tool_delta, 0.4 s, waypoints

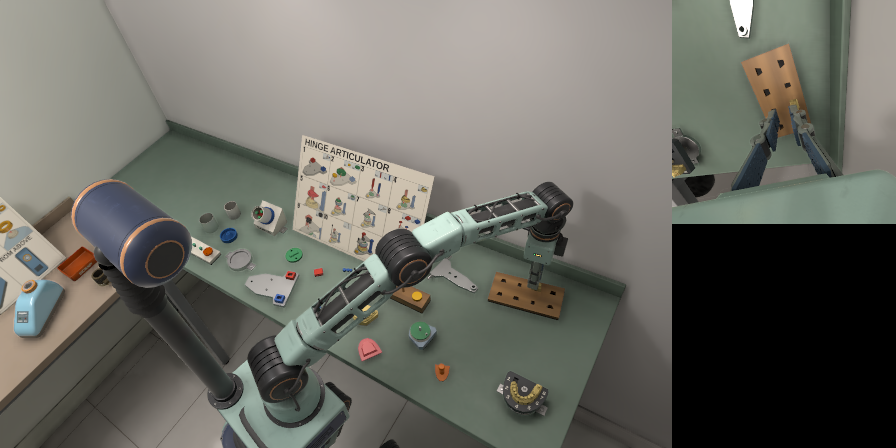R 317 1102 737, 0 100 -1, 48 1 88, 21. Base. Camera 1191, -13 73 67, 98 18 0

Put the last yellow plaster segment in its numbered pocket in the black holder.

R503520522499500492500 B500500500
